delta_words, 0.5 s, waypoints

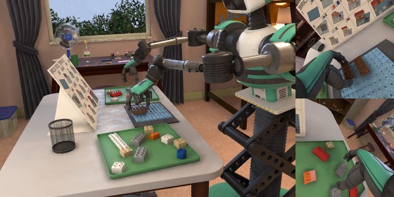R -115 383 1544, 0 100 0, -77 0 64, 76, tips 15 1 124, 24 92 125, 6 92 125, -10 41 66, -22 40 59. L -54 411 1154, 0 100 0, 96 0 27, 57, tips 16 -12 125, 23 -84 125, 6 -84 125, -10 -42 56, -22 -42 51. Base. Camera 459, -1 30 95, 100 4 0

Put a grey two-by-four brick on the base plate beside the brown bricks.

R left 5 down 25 away 29 cw 12 close 1t500500500i500500500m500500500r500500500l500500500 L right 0 tipaway 0 close 15t504458488i498522497m500523494r500500500l501501501 B500499500
